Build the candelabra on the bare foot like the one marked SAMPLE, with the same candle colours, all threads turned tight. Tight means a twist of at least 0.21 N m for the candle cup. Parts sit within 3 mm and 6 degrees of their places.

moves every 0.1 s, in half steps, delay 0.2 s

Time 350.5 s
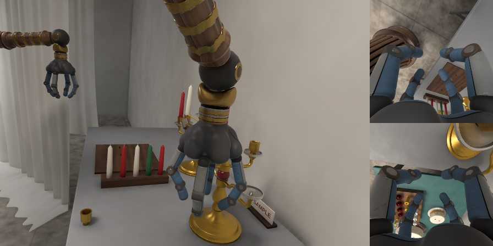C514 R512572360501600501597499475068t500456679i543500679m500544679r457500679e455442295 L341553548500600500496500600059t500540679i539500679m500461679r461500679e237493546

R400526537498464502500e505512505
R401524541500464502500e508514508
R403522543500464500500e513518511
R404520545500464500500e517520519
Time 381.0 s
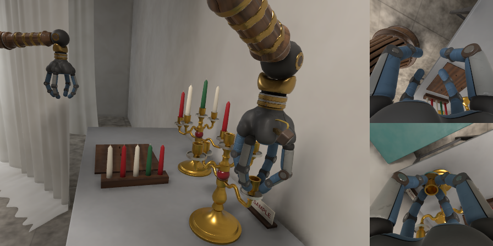C514 R545562370498600500436499576029t500475679i524500679m500523680r476500679e468455311 L341553547500600500496500600059t500540679i539500679m500461679r461500679e237493546

R496498499498592500500t500505496i490501494m499486494r509499494
R496498501498594500500t500509494i485501491m500482492r515499491e506498509
R498498500498594500500t500510494i485501491m500482491r516499491
R498496498498592500500t500510495i485501492m500484492e501498504
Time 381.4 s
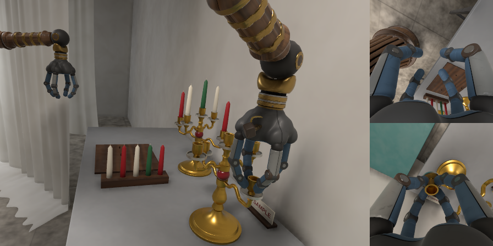C514 R545562370498600500495500600026t500478679i522500679m500523679r477501679e468455311 L341553547500600500496500600059t500540679i539500679m500461679r461500679e237493546

R498496498498592498500
R498496498498594498500e503494505
R498496498500594500500r515500492
R498496498500592500500e503494505
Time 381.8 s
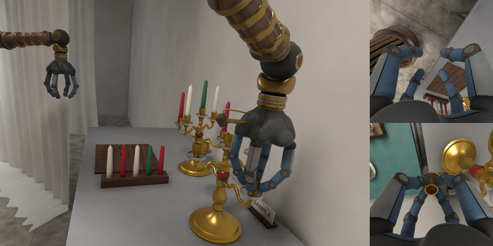C514 R545562370498600500562501578024t500478678i522499678m500522679r478500679e468454311 L341553548500600500496500600059t500540679i539500679m500461679r461500679e237493546

R498496498498592500500
R496496499498592500500
R496496499498592500500e503496505
R496496499498594500500
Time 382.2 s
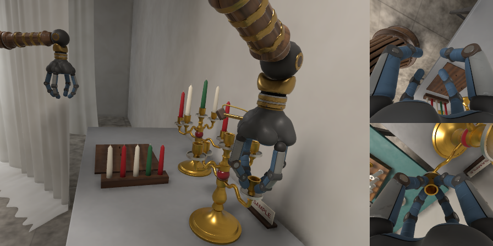C514 R545562370498600500598502518024t500478679i522499678m500521679r478500679e468453311 L341553547500600500496500600059t500540679i539500679m500461679r461500679e237493546

R496496499498594500500i485502492e506492509
R498496498498592498500
R496496499498592498500
R496496499500592500500e506498507
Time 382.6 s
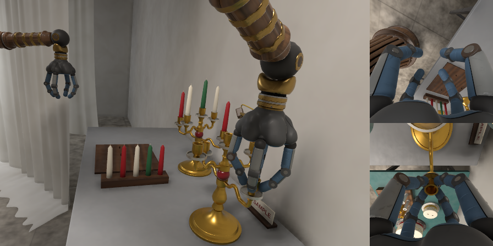C514 R545562370498600500585502448024t500478678i522499678m500522679r478500679e468452312 L341553547500600500496500600059t500540679i539500679m500461679r461500679e237493546

R498496498500592500500
R496496499498594500500
R496496499498594500500e504494507
R498496498498592500500
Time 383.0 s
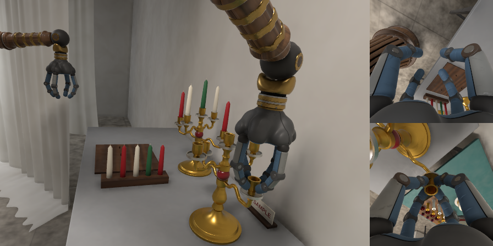C514 R545562370499600500531500405024t500478679i522499678m500521679r478500679e469451312 L341553547500600500496500600059t500540679i539500679m500461679r461500679e237494546

R498496498498590500500e507492511
R496496501500560498500i486503493m500485493
R496496501500522498500
R498496498500504500500
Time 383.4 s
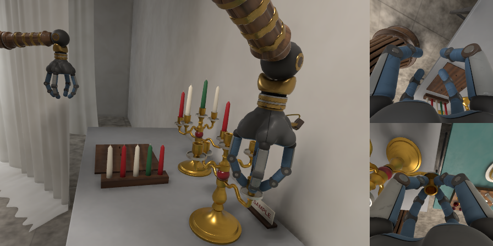C514 R545562370498600500461499408024t500478679i522499678m500521679r478500679e469450313 L341553547500600500496500600059t500540679i539500679m500461679r461500679e237493546

hold
Rt500509496i488502494m500487494r514501493
R498496498500498500500t500504499i495501498m500494498r506500498
R496496499500494500500t500499500i501500500m500501500r499500500
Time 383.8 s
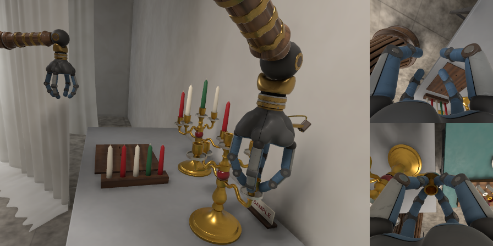C514 R545562370499600500452499412024t500478679i522500678m500521679r478500679e469449313 L341553547500600500496500600059t500540679i539500679m500461679r461500679e237493546

R496498501500484500500i501500500
R498498500500472500500t500498499i502500499m500502499r499500499
R498498500500448500500t500498499i502500499m500502499r498500499e501502504
R498498500502420500500t500496500i504500500m500505500r495500500
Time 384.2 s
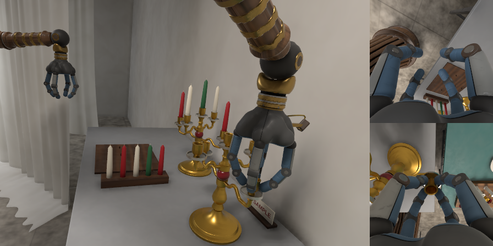C514 R545562370498600500457499410028t500476679i523500679m499523680r476499679e469450313 L341553547500600500496500600059t500540679i539500679m500461679r461500679e237493546

R496496501502408500500t500495500i505500500m500506500r494501500e500508500
R496496499502410500500t500497500r496501500
R498498498502410500500t500499500i502500500m501502500e503508503
R498498500500410500500i501500501
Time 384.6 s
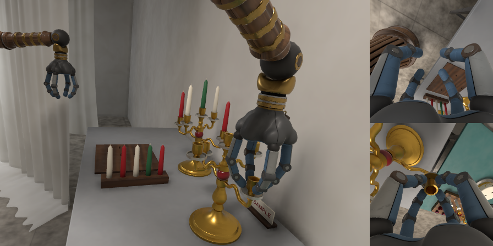C514 R545562370499600500510500401036t500472679i527500678m499527679r472499679e469451312 L341553547500600500496500600059t500540679i539500679m500461679r461500679e237493546

R498498500500410500500e501506504
R496498501502410502500
R496498499502410502500e503504505
R498498498502410500500
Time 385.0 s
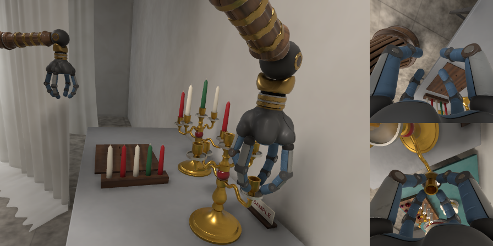C514 R545562370499600500572501430039t500471679i529500679m500529679r470500679e468452312 L341553547500600500496500600059t500540679i539500679m500461679r461500679e237493546

R498496500502410500500
R496498501500410500500e503508505
R498498500500410500500e504498507
R498496500502410500500
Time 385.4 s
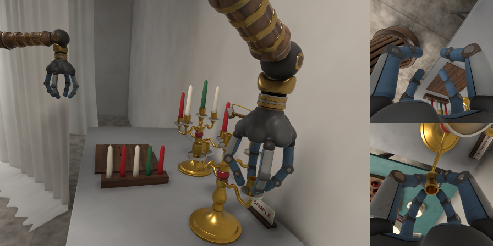C514 R545562370498600500600502493039t500471679i529500679m500529679r470500679e468453311 L341553547500600500496500600059t500540679i539500679m500461679r461500679e237493546

R498496500502410500500e500506502
R496498499500410500500
R498498500500408500500e504500507
R498498500502408500500
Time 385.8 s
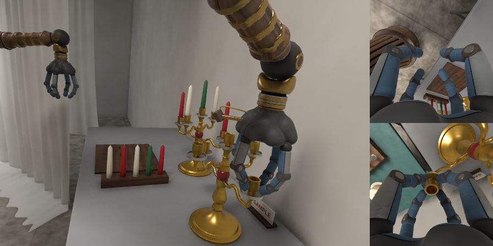C514 R545562370498600500581501559039t500471679i529500679m500529679r470500679e468454311 L341553547500600500496500600059t500540679i539500679m500461679r461500679e237493546

R498496500502410500500e500504502
R496498499502410500500
R496498501502410500500e503500505
R496498501500410500500
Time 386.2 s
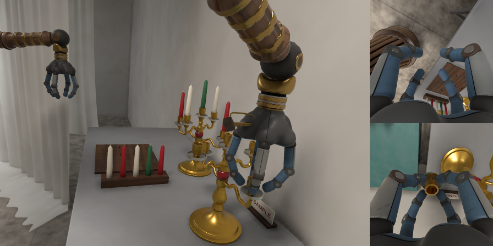C514 R545562370498600500523500597039t500471679i529500679m500529679r470500679e468454311 L341553547500600500496500600059t500540679i539500679m500461679r461500679e237493546

R498496500500410500500
R498498500502412500500e500506502
R498498498502438500500
R498496498500474500500
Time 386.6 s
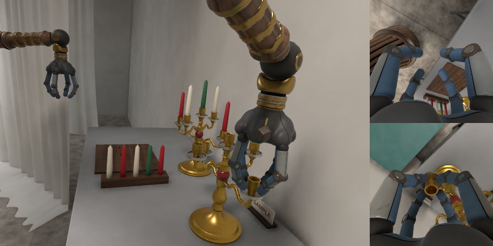C514 R545562370498600500455499589039t500471679i529500679m500529679r470500679e468455311 L341553547500600500496500600059t500540679i539500679m500461679r461500679e237493546

hold
hold
R496498501500504500500t500501500i498500500m500499500
R496498501500506500500t500505500i494500500m500495500r504500500
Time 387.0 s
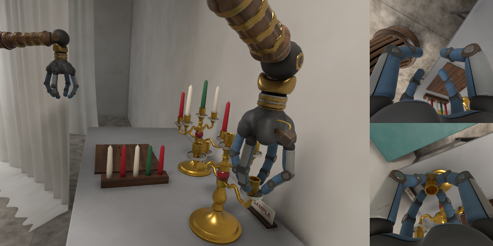C514 R545562370498600500431499572039t500471679i529500679m500529679r470500679e468455311 L341553547500600500496500600059t500540679i539500679m500461679r461500679e237493546

R498498498500510498500
R498498498500518498500t500505500i494500500m500495500r504500500
R496498499500546500500t500505500i494500500m500495500r505500500e506498507
R496498501500576500500t500505500i494500500m500495500r505500500
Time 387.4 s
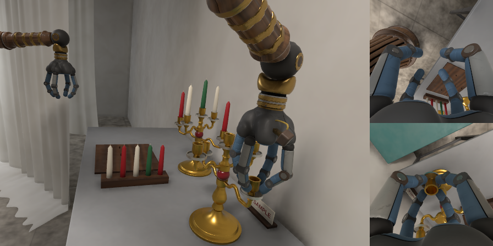C514 R545562370498600500435499576032t500475679i525500679m500526679r473500679e468455311 L341553547500600500496500600059t500540679i539500679m500461679r461500679e237493546

R498496500498590500500t500499500i498500499m500499499r505500500e506498509
R498498500498594500500t500503498i493501496m499494497r504500498
R498498500498594498500t500507496i488501493m499488494r509499495e503500505
R498498500498592498500t500511495i482501491m499484492r514499492
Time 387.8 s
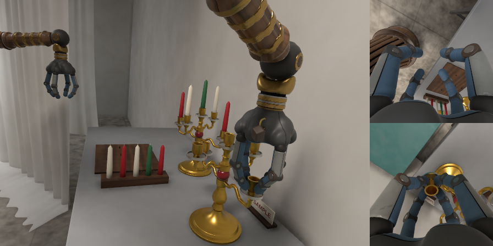C514 R545562369498600500480500598027t500477680i522499680m501524680r476500680e468455311 L341553547500600500496500600059t500540679i539500679m500461679r461500679e237493546

R498496500500592500500e503496505
R498496498500594500500t500510495
R498496498498594500500e503500505
R498496498498592500500
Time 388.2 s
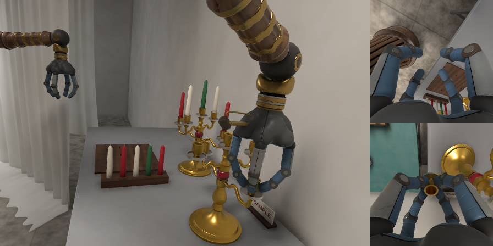C514 R545563370498600500549501587025t500478679i521499679m500522679r477500679e468454311 L341553547500600500496500600059t500540679i539500679m500461679r461500679e237493546

R498496498498592498500e503494505
R498496498498594498500
R498496498498594500500e504494507
R498496498500592500500
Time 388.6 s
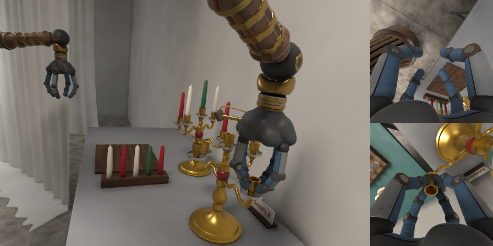C514 R545563370498600500594502533025t500478679i521499679m500522679r477500679e468454311 L341553548500600500496500600059t500540679i539500679m500461679r461500679e237493546

R498496498498592498500e503494505
R497496497498592498500
R497496497498592500500e503498505
R498496498498594500500
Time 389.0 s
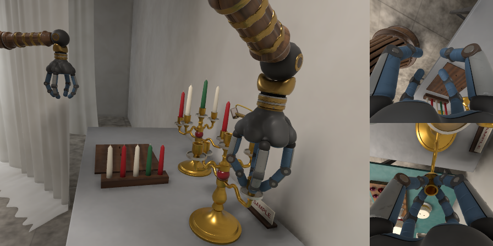C514 R545563370498600500593501462024t500478679i521499679m500522679r477500679e468453312 L341553547500600500496500600059t500540679i539500679m500461679r461500679e237493546

R498496498498594500500e504492507
R495496497498592498500
R495496497498592498500e503492505
R496496499498592500500
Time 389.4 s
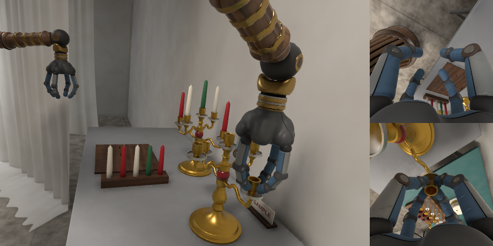C514 R545563370498600500545501410024t500478679i521499679m500522679r477500679e469452312 L341553547500600500496500600059t500540679i539500679m500461679r461500679e237493546

R496496499498592500500e504496507
R496496499498590500500
R496496499500562500500
R496496499500524500500i484502491m501486493e503496505
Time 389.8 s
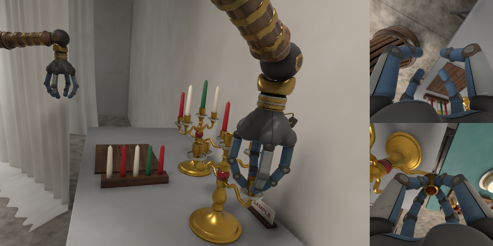C514 R545563370499600500475499403024t500478679i521499679m500522679r477500679e469450312 L341553547500600500496500600059t500540679i539500679m500461679r461500679e237493546

hold
hold
R496496499500496500500t500509496i486501493m501488494r512500494
R496496499500490500500t500504498i494501497m500495497r505500497
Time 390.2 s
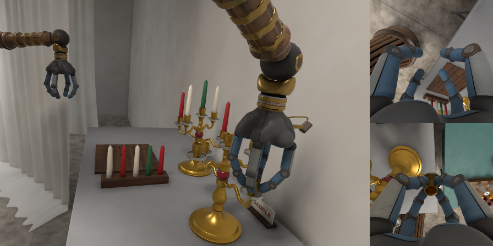C514 R545563370499600500449499414024t500478679i521499679m500522679r477500679e469450313 L341553547500600500496500600059t500540679i539500679m500461679r461500679e237494546

R496496499500480500500t500499500i501500500m500501500r499500500
R496496499500468500500t500499500
R496496499500444500500t500498500i502500500m501502500r499501500e503502505
R496498501500420502500i502500500m500502500r498501500
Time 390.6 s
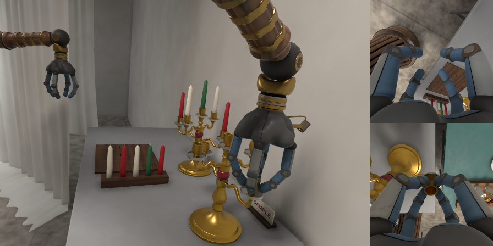C514 R545563370499600500456500410026t500477679i522500679m499523679r476499679e469450312 L341553547500600500496500600059t500540679i539500679m500461679r461500679e237493546

R496498501500410502500t500497499i505499499m500505500r496500499
R496498501502408500500t500495499i507500499m500505500r495500500e500504502
R498498498502410500500t500496499i505500499r497500500
R498498498502410500500t500498500
